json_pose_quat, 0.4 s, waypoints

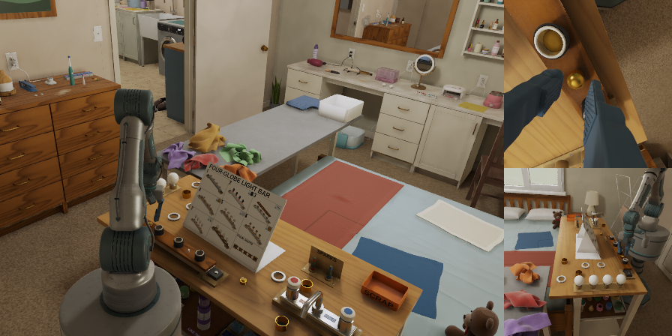R 356 340 892, -7 8 -99, -73 68 10, 31. Base. Camera -488 -788 1863, 72 52 -46, 62 -78 7
{"arm": {"position": [0.356, 0.340, 0.892], "rotation": [0.015, 0.398, -0.916, -0.049], "gripper": 0.031}, "base": [0.000, 0.000, 0.000]}

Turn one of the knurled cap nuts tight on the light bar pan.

{"arm": {"position": [0.352, 0.328, 0.893], "rotation": [0.038, 0.771, -0.635, -0.031]}}
